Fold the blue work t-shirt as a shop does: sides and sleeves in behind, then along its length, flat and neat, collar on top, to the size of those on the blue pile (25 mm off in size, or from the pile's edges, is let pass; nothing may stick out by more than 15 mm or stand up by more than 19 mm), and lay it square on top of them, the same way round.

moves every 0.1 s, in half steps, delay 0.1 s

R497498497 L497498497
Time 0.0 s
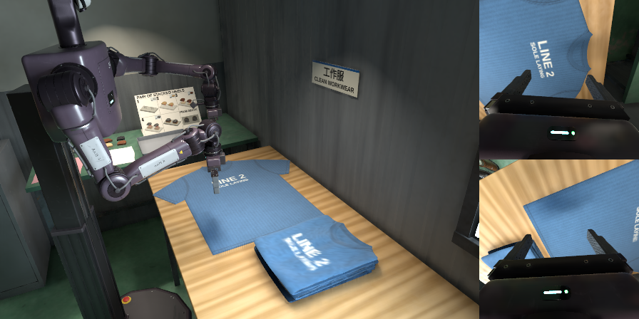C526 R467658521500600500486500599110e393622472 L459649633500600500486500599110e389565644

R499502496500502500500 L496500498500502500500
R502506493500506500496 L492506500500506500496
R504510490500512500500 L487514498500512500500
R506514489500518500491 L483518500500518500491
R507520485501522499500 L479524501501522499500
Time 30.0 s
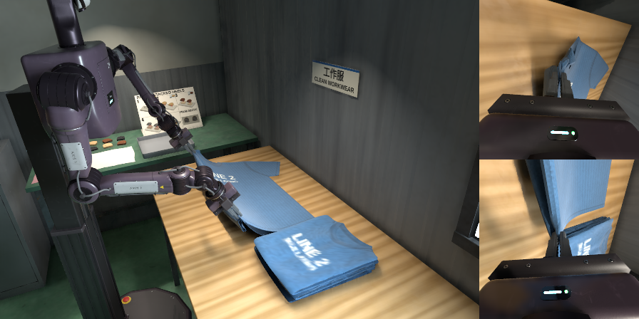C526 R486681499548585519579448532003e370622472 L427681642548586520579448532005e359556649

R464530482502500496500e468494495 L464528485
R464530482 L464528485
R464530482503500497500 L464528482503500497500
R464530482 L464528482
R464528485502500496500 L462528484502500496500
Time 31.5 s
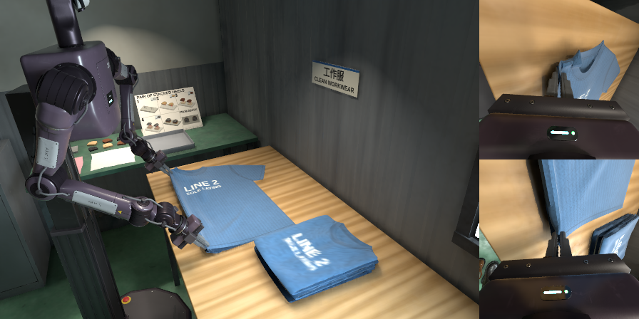C526 R455702486553582522576442531003e346615467 L396702629553582522576443531005e360576644

R469508485 L468508487
R475506488 L472506488
R478504491 L478504488
R482504493 L483502491
R487502493 L486502494
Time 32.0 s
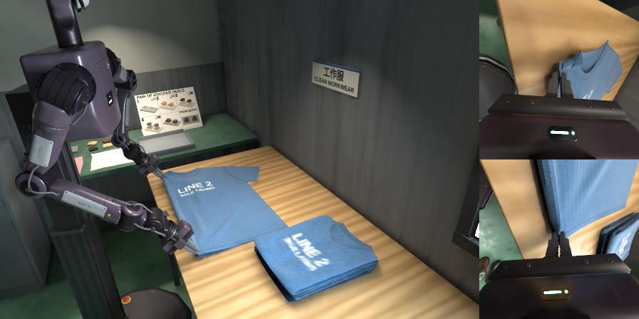C526 R447704484553582522576442531003e341612466 L389704626553582522576443531005e359579642

R492502494 L492500497
hold
hold
hold
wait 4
R500498497500500500521 L500500500499500499519
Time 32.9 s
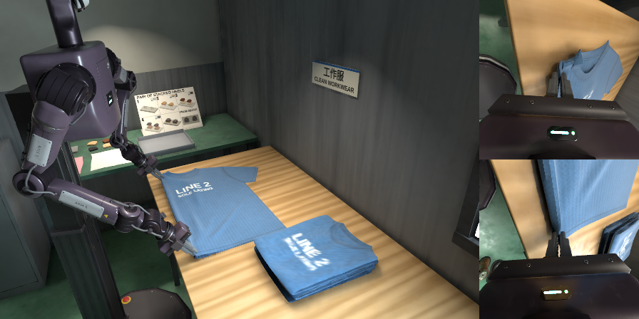C526 R446704483553582522576442531003e341612466 L387704626553582522576443531005e359580642

hold
hold
hold
hold
hold
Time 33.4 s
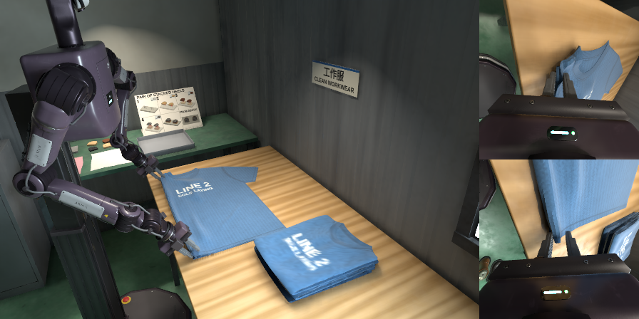C526 R446704483553582522576443531024e341612466 L388704626553582522575442531024e359580642

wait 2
R496498498 L496496496
R492494494500500500505 L492490494
R487486493501500499506 L487484493501500501506
R483480491 L485478493
R485474493500500500509e479486492 L485474493500500500513
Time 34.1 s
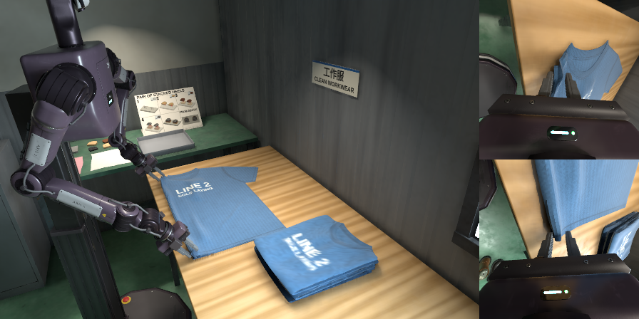C526 R445702482554582522576442530030e338610465 L386702625553582522576443531024e358578643

R487468495499500501500 L487468493
R492466497496500507509 L494464497497502506511
R499462501494500514500 L499462501494502514500
R501464504494500517506 L506466503491500517506
R504472507494500517500 L508472503491500517500
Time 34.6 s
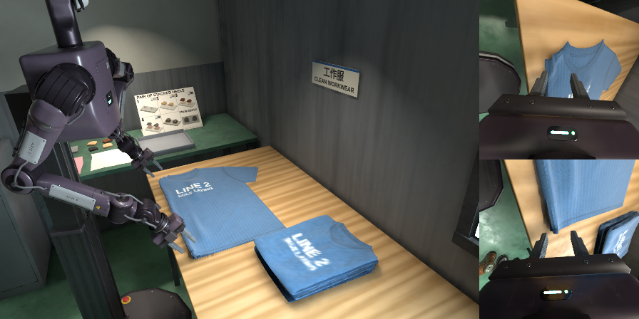C526 R442693482547586519580449532050e335608466 L384693625547586519580449532050e357565647

R508480506493500518500 L510478504493500518500
R513484507494500517500 L514482506494500517500
R518486507494500517504 L518484507493500515505
R522488509494500517500 L524488508493500515500
R529490511493500515500 L528490509494500517500
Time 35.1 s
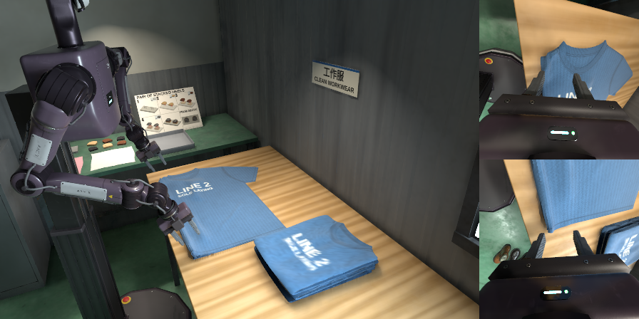C526 R446688484533594513587465535055e343613465 L388688627533594513587465536056e355552648

R535492511493500515500 L532490511494502517500
R535494511494500514504 L534492512494500514503
R534496509495500513500 L532494513495500513500
R530496508497500511500 L527496510497500511500
R521496508497500508500 L520498506497500508500
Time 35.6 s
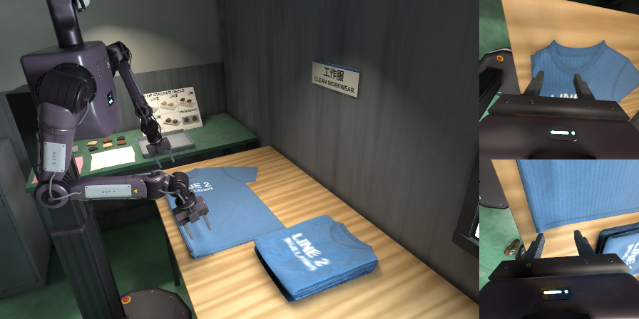C526 R456686488519598508591479537059e359620462 L397686630520598508591479537059e356551649

R511498503 L511498503497500506500
hold
R499498499500500500504 L497498497500500500504
hold
hold
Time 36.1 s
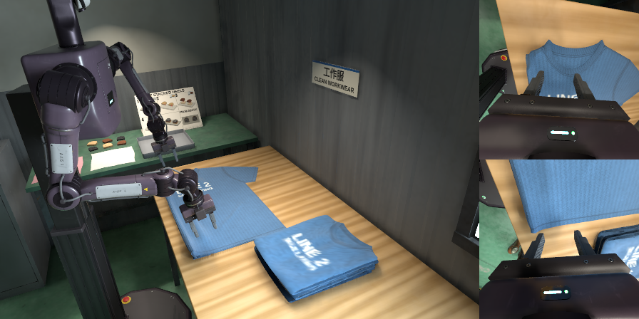C526 R458686489516598506591482537059e362621462 L400686631516598506591483537059e356552649

L500500497500500500497
R500500497500500500504
R499500499500500500497
L499498499500500500507
hold
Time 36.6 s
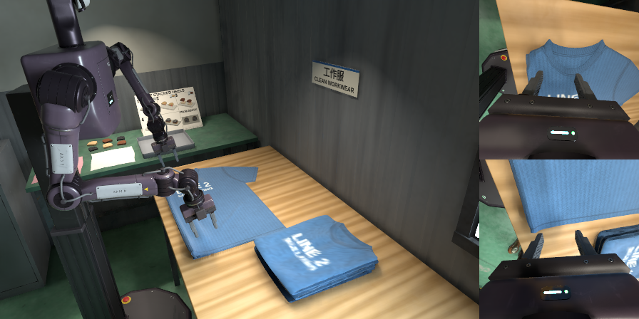C526 R458686489516598506591483537060e363621461 L400686631516599506591483537060e356552649

hold
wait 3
R497500494 L502498496 B500501501
R495500486 L504498490501502499500 B501502504
R491498476501504499500 L509498483501504499500 B502504509
R489498466500506500500 L515498478500506500500 B503506513
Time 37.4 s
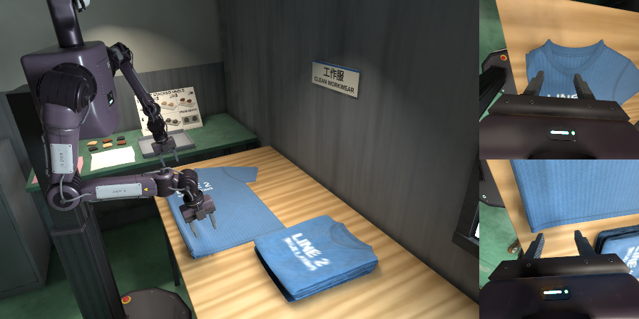C526 R458686488516598507591482537060e362621463 L400686631517598506591482537060e355553650

R487500460500506500500 L520498472500508500500 B504508516
R487500457500508500500 L522500468500508500500 B504509519
R484500454500508500500 L522500468500506500500 B504509519
R485498453500506500500 L520498469500506500500 B504508518
R487500457500506500500 L519496471500506500500 B503508516
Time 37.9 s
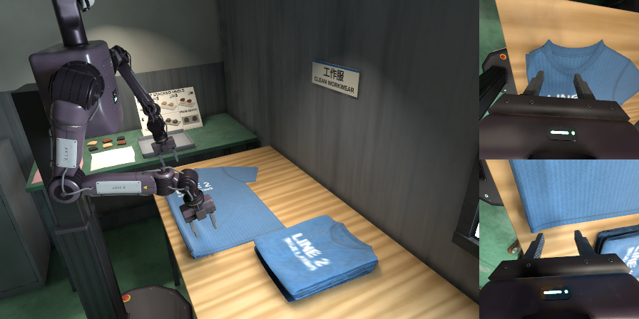C526 R458686489517598507591482537060e361619470 L400686631516598506591483537060e351556654

R489500466500506500500 L515498475500506500500 B502506514
R491500476500504500500 L512498483 B502504510
R495500486 L504498490500502500500
hold
hold
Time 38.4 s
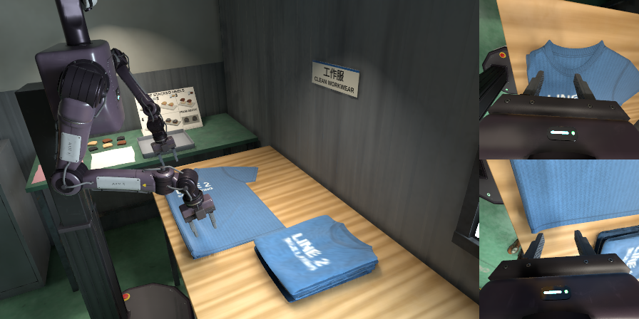C526 R458686489516598507591482537060e360618477 L400686631516598506591483537060e348559656

hold
hold
hold
R508500503 L508498503
R518500507499500501503 L518498507499500501503
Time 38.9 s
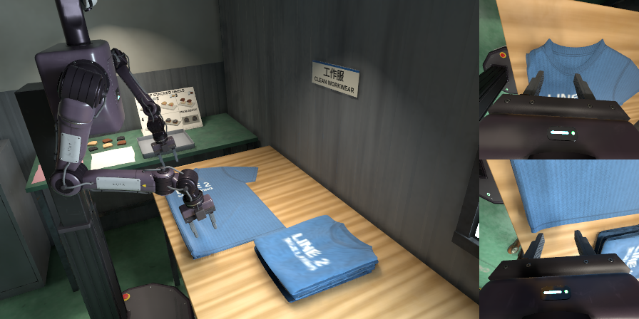C526 R458686489516598507591482537060e361618476 L400686631516599506591483537060e348559656

R529500513498500504500 L529500511498500504500
R539502518498500504497 L539502515498500504497
R546504522498500504500 L549502519498500504500
R552506528500500506495 L552504522500500506495
R553508527498500507500 L553506524500500506500
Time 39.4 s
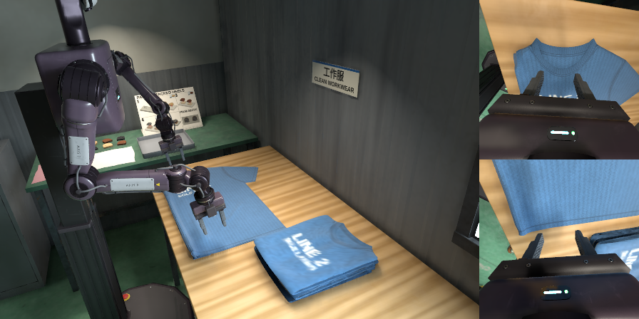C526 R469687494513599505592486538063e376623475 L411687636513599504592487537055e355565656

R555508525497500506490 L552508522497500506500
R553508524497500506500 L552508522497500506500
R552510522498500504500 L552508522500500506497
R552512522498500504500 L550510521500500506500
R552512522500500506500 L550512521497500506500
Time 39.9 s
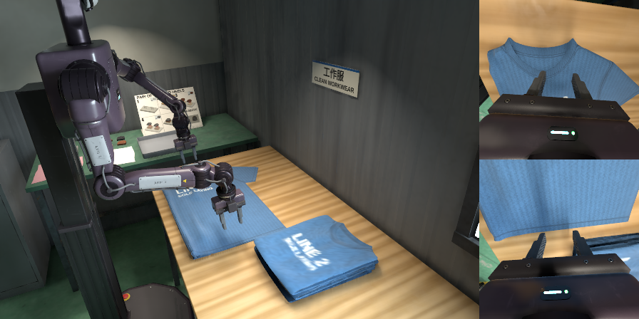C526 R484690501507600502592493538053e395624478 L426690643507600503592492537052e366573654

R552514522498500504500 L549514519498500504500
R552518522498500504503 L551516518498500504500
R552522520 L548522518498500504500
R549526519500500503500 L546526517500500503500
R543526517 L542524515500500503500
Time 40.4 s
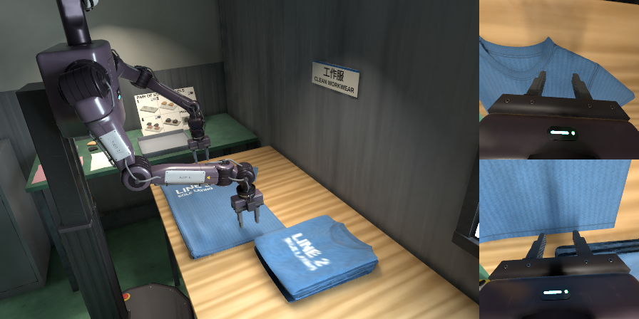C526 R499696508502600501593498538053e415618485 L440696649502600500593498538052e380581648

R538522514499500501503 L535522514500500503500
R527516508499500501496 L525518509
R517508506 L515512505501500501500
R506502503 L507504502
hold
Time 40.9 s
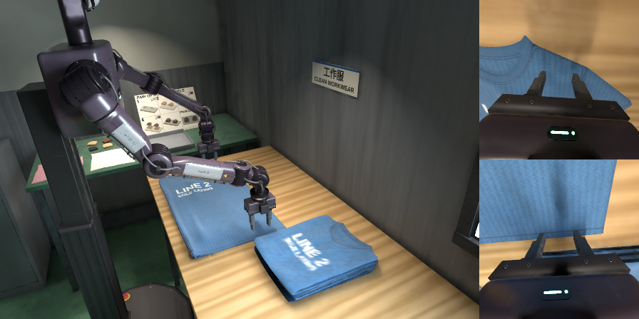C526 R508701511500600500593500537052e426613489 L449701652500600500593500537052e390586642

R497498497
hold
hold
hold
hold
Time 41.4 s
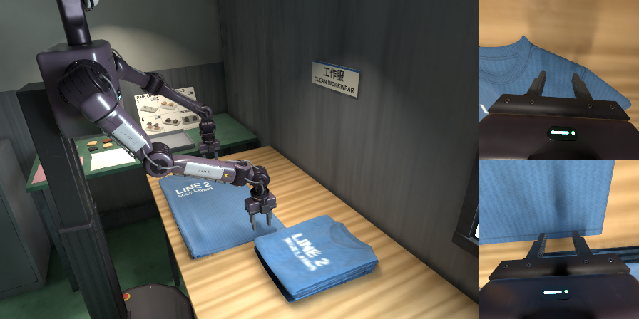C526 R508701512500600500593500537052e426612489 L448701652500600500593500537052e390586642

R497498497 L497496497
L496496496
hold
hold
hold
R497504497 L499502499
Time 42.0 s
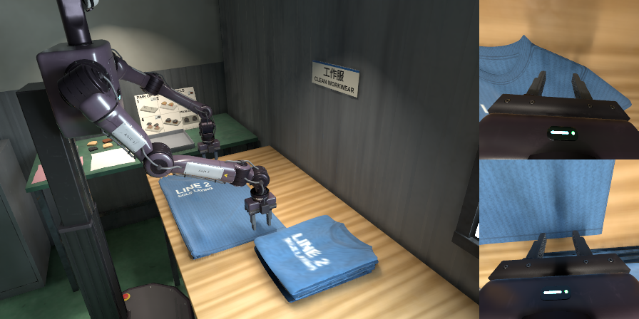C526 R508701511500600500593500537052e426613489 L448701652500600500593500537052e390586642

R497510497 L499508499
R499514499 L499514499
R499516499 L499516499
R497518497 L499516499
R497518497 L500516497
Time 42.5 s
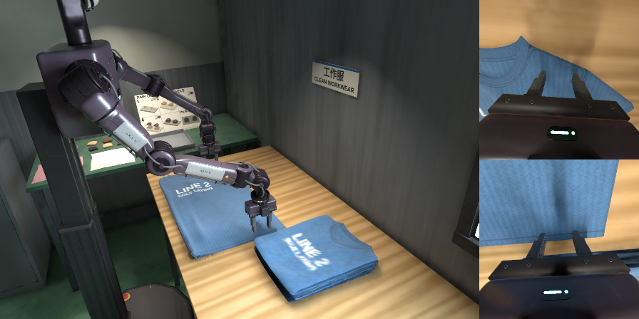C526 R508705511500600500593500538052e429611489 L448705652500600500593500537052e392588639

R499514496500498500500 L499514499500498500500
R497510497 L499510499
R497504497500500500500 L497504500
L497500497
hold
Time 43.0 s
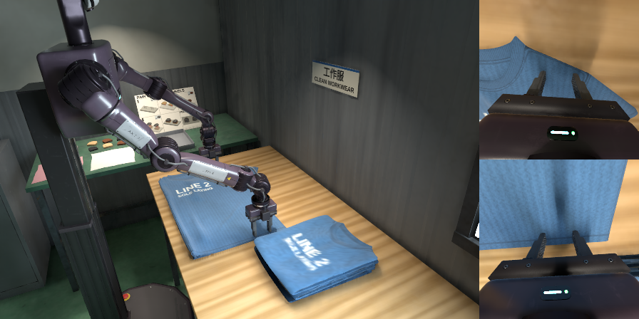C526 R508709511500600500592500538052e432608490 L449709653500600500592500538052e394590636

hold
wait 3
R494496497
hold
hold
R497496497
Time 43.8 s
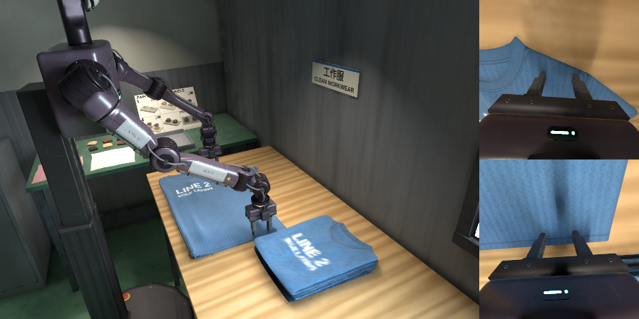C526 R508709511500600500592500538052e432609490 L449709653500600500592500538052e394590636

hold
R497498497 L497498497
R497502497 L499500496
R497502497 L499502496
R497502497 L497502497
R497502497
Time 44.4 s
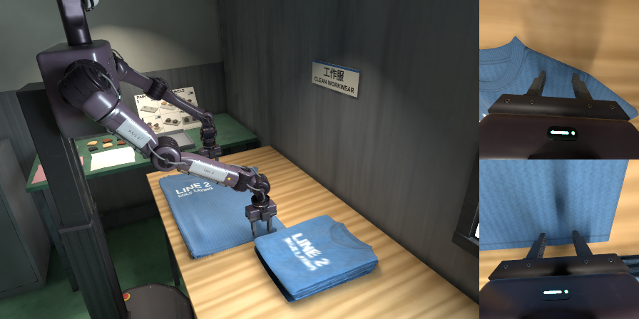C526 R508709511500600500592500538052e433608490 L449709653500600500592500538052e395590636

hold
L497500497
R494504497 L497502497
hold
R494502497
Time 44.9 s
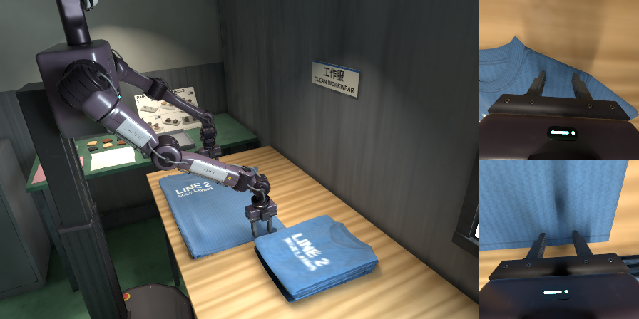C526 R508709511500600500593500538052e433607490 L449709653500600500592500538052e395591635

L497500497
hold
hold
R494504497
L497502497
hold
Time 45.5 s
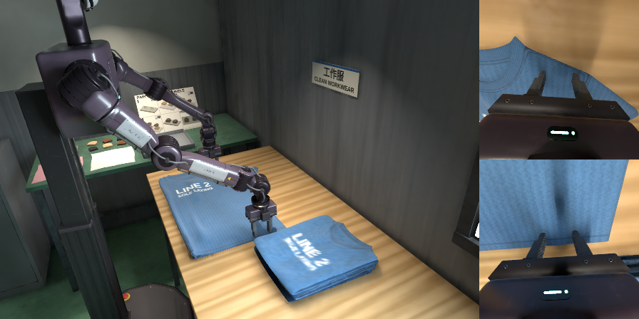C526 R508709511500600500593500538052e433607490 L449709653500600500592500538052e395591635

hold
R494504497500500500494 L496502496500500500494
R493502496 L493500496
R490502496500500500490 L493502496501500501490
R489504494501500501490 L492502494501500501490
R489504494501500501490 L492500494500500500497
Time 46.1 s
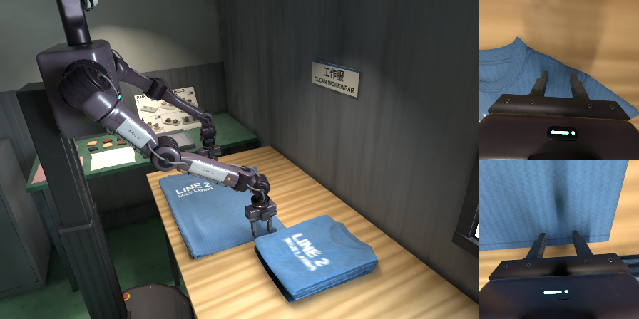C526 R508709511500600500592500538049e432608490 L448709652500600500592500538041e394590636

R489504494500500500496 L492500494
R489504494499500501490 L493502496500500500496
R489504494499500501496 L492502494
R490504496500500500490 L492502494500500500495
R489504494 L490502496
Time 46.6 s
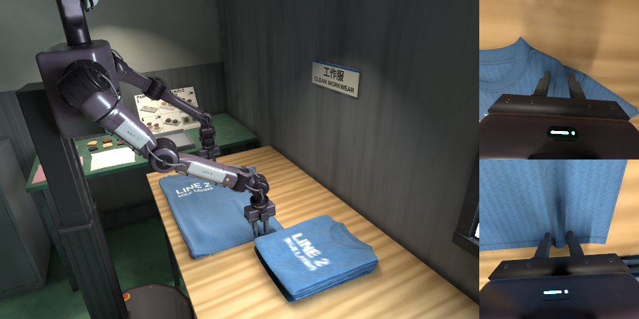C526 R507709511500600500592500538032e430610489 L447709652500600500592500538031e393590637

R487504493500500500494 L492502497500502500497
R489504494500500500490 L490502496
R489504494500500503494 L490502496501500501495
R490506496 L492502494
R490506496500500500490 L493502496500500500496
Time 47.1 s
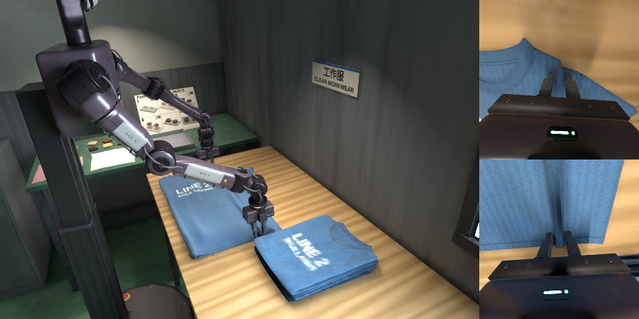C526 R506709510500600500592500538026e429611489 L446709651500600500593500538022e391590638

R489504494500500500490 L490502496
R487504493500500500497 L490502496500500500496
R489504494500500500492 L492502494
R489504494499502501494 L493502496500500500495
R489504494 L490500496
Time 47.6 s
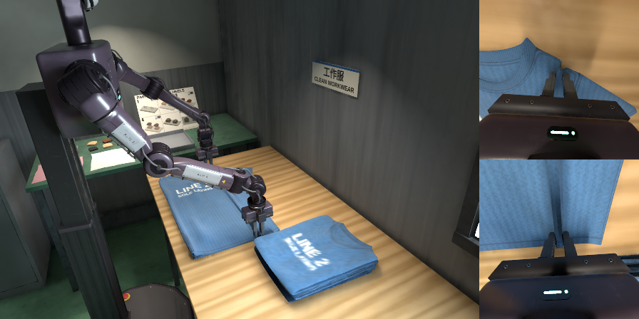C526 R504709510501600500592499538015e426613488 L445709651500600500593500538011e390590639

R489504494501500501495 L490502496501500501495
R486504494501500501495 L490502496501500501495
R486504494499500501495 L490502496
R490504496499500501495
hold
